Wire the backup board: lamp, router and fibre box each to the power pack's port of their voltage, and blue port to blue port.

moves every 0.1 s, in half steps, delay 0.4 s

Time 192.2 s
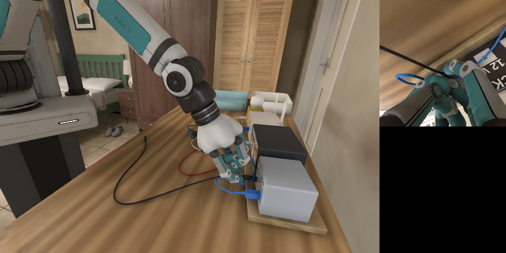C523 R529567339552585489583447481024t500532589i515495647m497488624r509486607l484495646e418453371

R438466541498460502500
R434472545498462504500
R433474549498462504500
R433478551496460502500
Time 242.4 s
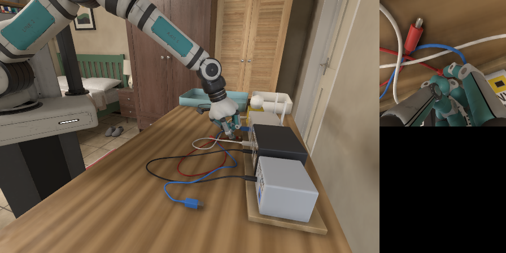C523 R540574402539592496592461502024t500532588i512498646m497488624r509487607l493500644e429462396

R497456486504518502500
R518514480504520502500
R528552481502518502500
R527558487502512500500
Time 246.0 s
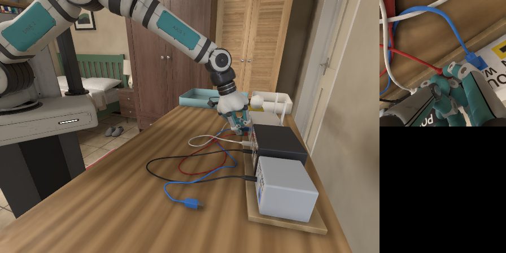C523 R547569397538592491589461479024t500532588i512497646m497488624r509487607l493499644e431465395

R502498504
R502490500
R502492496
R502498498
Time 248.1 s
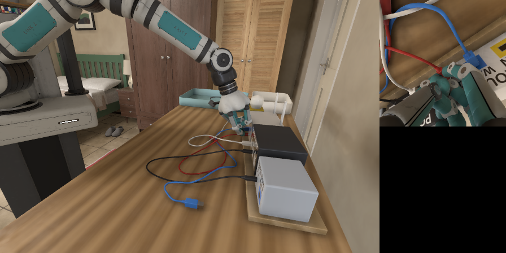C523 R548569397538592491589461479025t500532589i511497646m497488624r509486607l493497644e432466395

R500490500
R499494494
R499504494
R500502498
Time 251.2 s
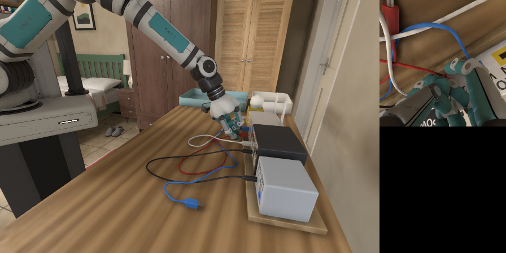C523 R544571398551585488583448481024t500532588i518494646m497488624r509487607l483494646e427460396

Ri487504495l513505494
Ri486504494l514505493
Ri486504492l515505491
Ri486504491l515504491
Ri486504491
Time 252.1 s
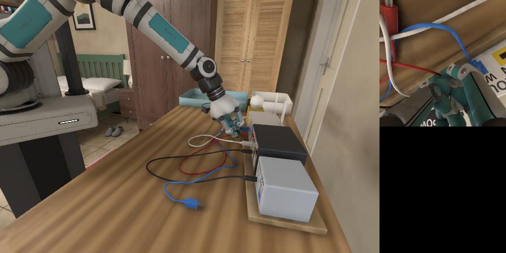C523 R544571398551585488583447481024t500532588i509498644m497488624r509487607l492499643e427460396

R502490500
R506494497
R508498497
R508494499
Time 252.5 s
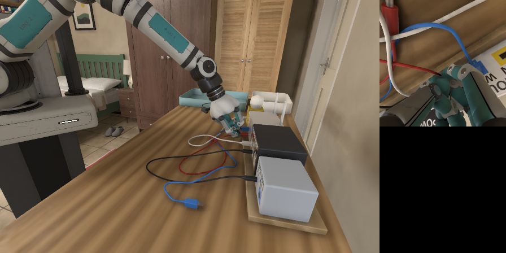C523 R544571398551585488583447481024t500532589i509499644m497488624r509486607l492499643e427460396

R508486501
R506492495
R505500489
R506502497
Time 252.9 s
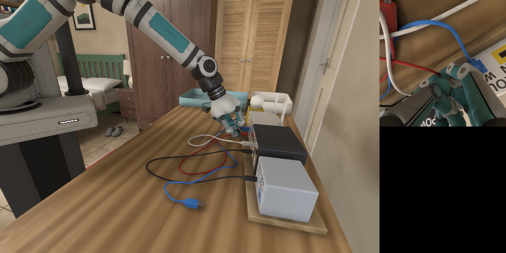C523 R544571398551585488583448481024t500532588i508497644m497488624r509487607l492497644e428460396

R509496509
R508494501
R505494487
R505498491
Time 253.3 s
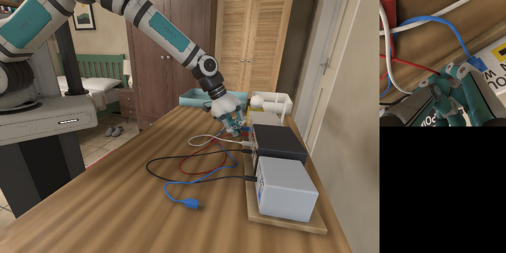C523 R545570397551585488583448481024t500532589i508495644m497488624r509487607l492496644e428460396

R506504503
R509502505
R506494499
R506492495
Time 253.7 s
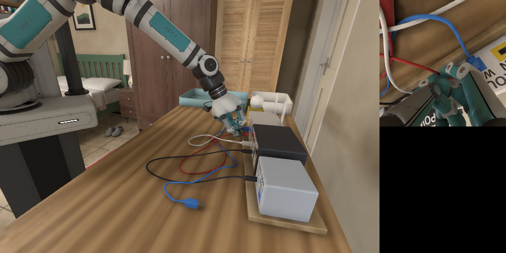C523 R545570397551585488583448481024t500532589i508495644m497488624r509487607l492496644e428461396

hold
hold
hold
R508498497
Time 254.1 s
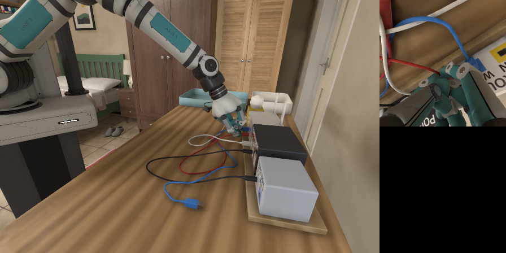C523 R545570398551585488583448481024t500532588i508495644m497488624r509487607l492496644e428461396

R508496499
R508490501
R508484501
R507492493
R503502490
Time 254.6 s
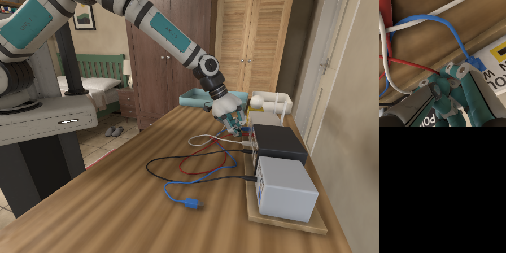C523 R545570398551585488583448481025t500532589i508495644m497488624r509486607l492496644e428461396

R504502498
R507496507
R506494501
R503492490
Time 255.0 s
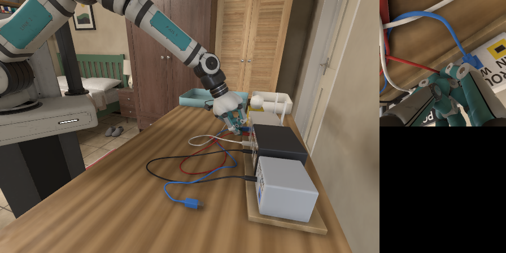C523 R546569398551585488583448481024t500532588i508496644m497488624r509487607l493495644e428461396

R503498494
R504504504
R504498504
R504490498
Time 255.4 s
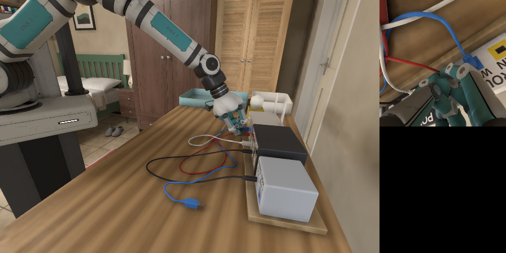C523 R546569398551585488583448481025t500532589i508496644m497488624r509486607l493496644e428461396

R504494496
R503504494
R504504496
R506498499
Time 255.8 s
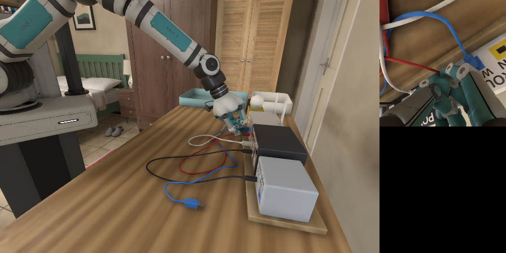C523 R546569398551585488583448481024t500532588i508496644m497488624r509487607l493497644e428461396

R506496499
hold
hold
hold
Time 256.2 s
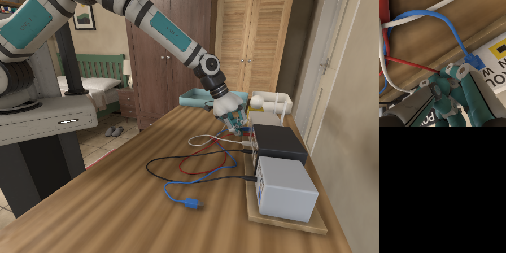C523 R546569398551585488583448481024t500532589i508496644m497488624r509486607l493497644e428461396

hold
R506492501
R506486501
R506490495
R503498492
R504500500
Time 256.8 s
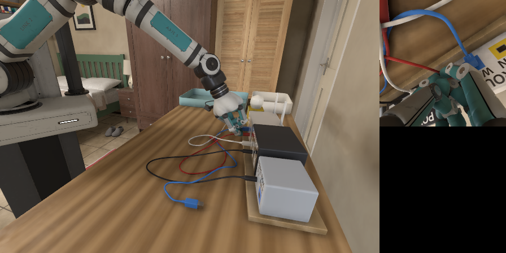C523 R546569398551585488583448481024t500532588i508496644m497488624r509487607l493496644e428461396

R505496508
R501494506
R496496500
R496496496
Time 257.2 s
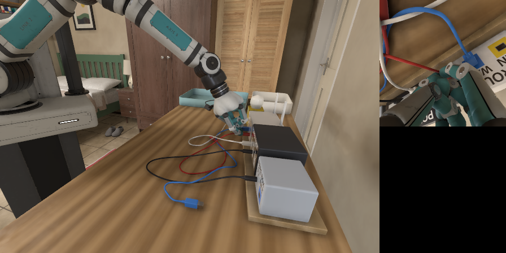C523 R546568397551585488583448481025t500532589i508495644m497488624r509486607l493495644e428461396

Ri487504491l514504491
hold
hold
Ri508497500l492497500
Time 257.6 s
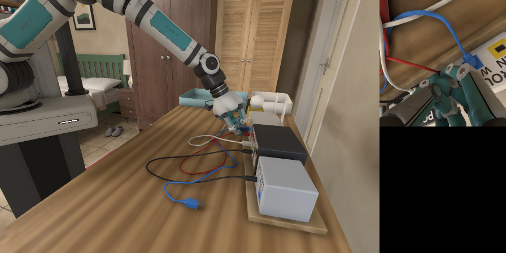C523 R546569398551585488583448481024t500532588i508497644m497488624r509487607l492497644e428461396

hold
Ri508498500l491498500
Ri510497502l491497501
Ri505499503l495499502
Ri502499503l498500503
Ri499500502l501500502
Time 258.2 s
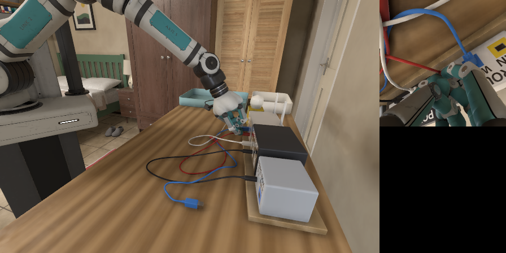C523 R546568398552585488583447481024t500532589i511496643m497488624r509486607l489496643e428460396

hold
hold
R484482502
R472466501500498500500
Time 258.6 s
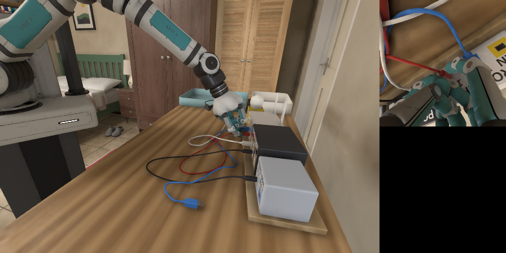C523 R546568398552585488583447481024t500532588i519494646m497488624r509487607l481494645e428460396

R461456496500488500500
R458458486498478502500i499500500
R458464478498472504500
R461470472499468506500
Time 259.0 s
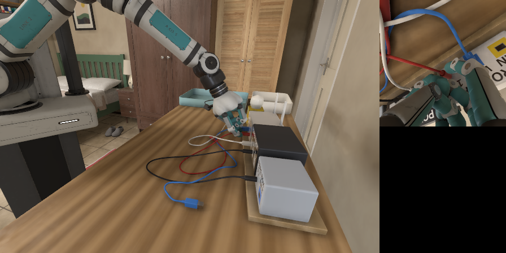C523 R545567398551585488583447481025t500532589i518494647m497488624r509486607l483494646e427459396

R464476467499466506500
R466480465498464504500
R466488461498464504500
R467492457498464504500
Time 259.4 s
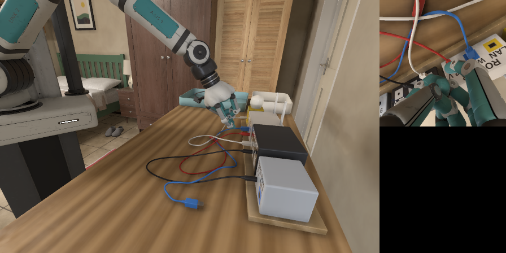C523 R537559395552585495585448493024t500532588i518494647m497488624r509487607l483494646e418451393

R471496455498464504500
R473500453496464504500
R477506454496464504500
R481510456498462504500
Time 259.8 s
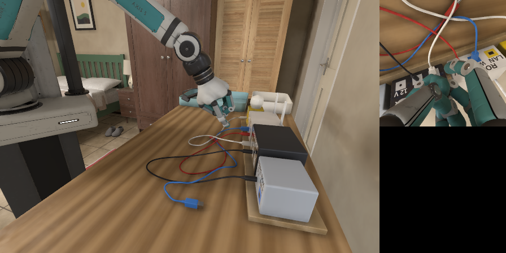C523 R531555390549587505586451513025t500532589i517494647m497488624r509486607l483494646e413447387

R486514457498462504500
R490516459498464504500
R494522462497464506500
R499524468497464506500
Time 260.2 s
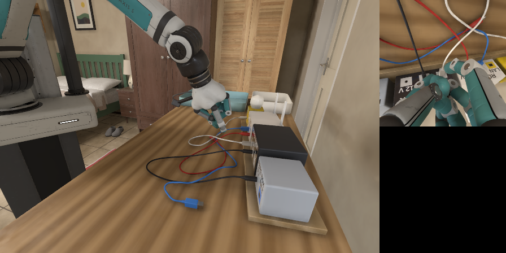C523 R525555380543589516581454536024t500532588i517494647m497488624r509487607l483494646e412446381

R504524477498468504500
R506522483498472502500
R505518489498476502500
R504512496498484502500
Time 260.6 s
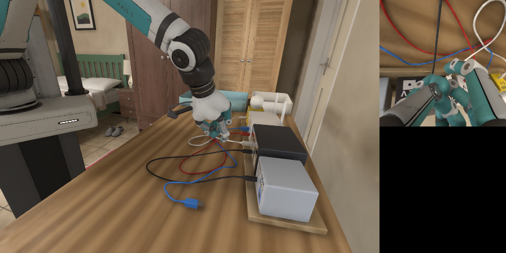C523 R522560370533591527569458559024t500532589i517494647m497488624r509486607l483494646e416451375

R502506498500492500500
R500500500
R498498500500500500500
hold
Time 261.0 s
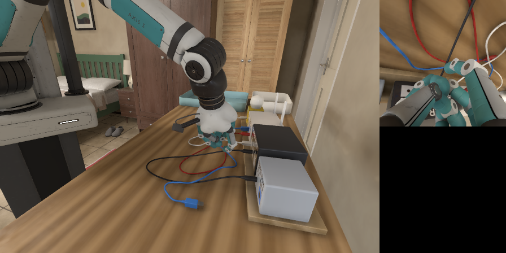C523 R523565366524592532555460573024t500532588i517494647m497488624r509487607l483494646e423457371

Ri492503499l508503499
hold
Ri494502500l507503500
Rl503501501
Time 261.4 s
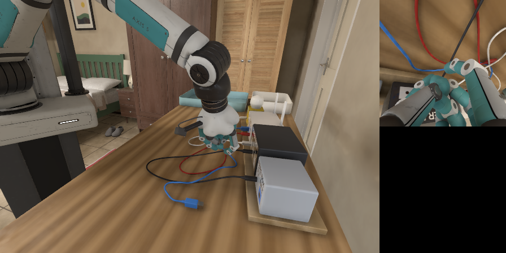C523 R524566366522592532552461575024t500532588i517494647m497488624r509487607l483494646e424459371

hold
hold
hold
hold
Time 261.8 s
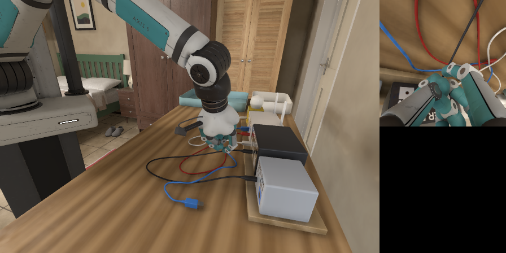C523 R524566366522592532553461575024t500532588i510496646m497488624r509487607l490497646e424459371

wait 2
R502516496498504498500
R503536492496506496500
R503542494498506496500
R502536496
R498528498
R498518498
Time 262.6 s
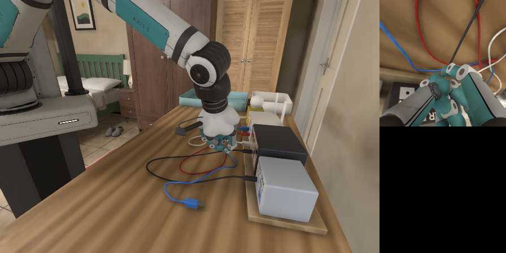C523 R524567366523592532553461575025t500532589i510497647m497488624r509486607l491497647e424459371

R498508500
hold
hold
Ri484505489l513504491
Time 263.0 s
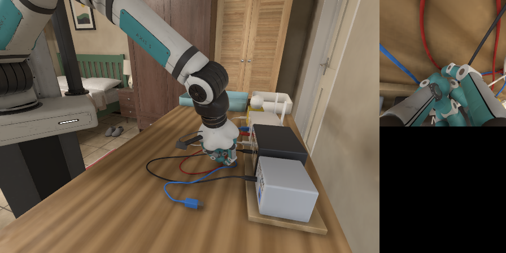C523 R525576364525592530555461574024t500532588i510497647m497488624r509487607l491497647e427463370

hold
hold
Ri488502492
hold
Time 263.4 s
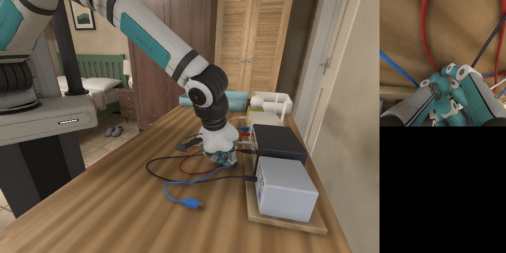C523 R525577364525592530555461574025t500532589i509497646m497488624r509486607l491497646e428463370

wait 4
R496494500
R496492500
R498490500
R498488500
R498486500
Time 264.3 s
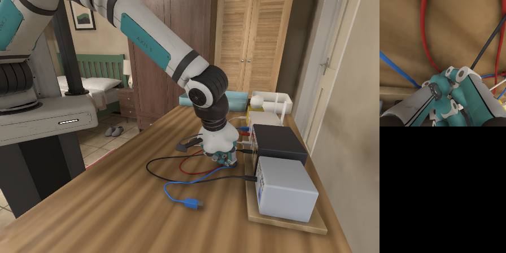C523 R525577364525592530555461574025t500532589i505501643m497488624r509486607l494501644e428463370

R496486500
hold
hold
hold
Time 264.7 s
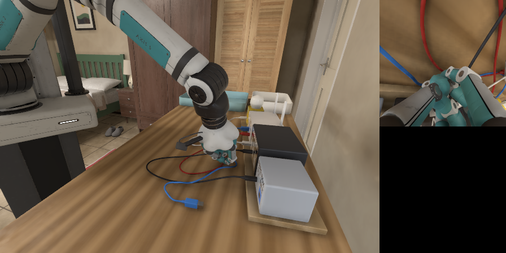C523 R525576364525592530555461574024t500532588i505501643m497488624r509487607l494501644e427462370

R498506500
R498512500
R496514500
R496510500
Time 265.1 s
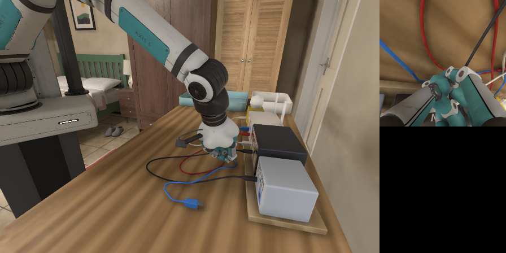C523 R525574364525592530555461574024t500532589i505501643m497488624r509486607l494501644e426462370

R498508500
R498506502
R498506502
R496506502
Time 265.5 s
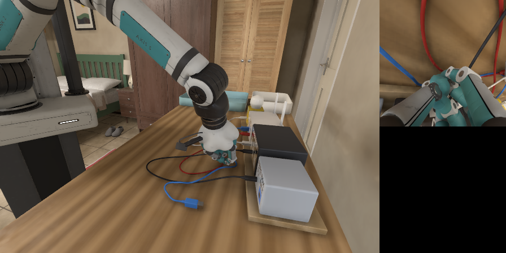C523 R525577364525592530555461574024t500532588i505501643m497488624r509487607l494501644e427463370

hold
hold
R496502500
R496502498
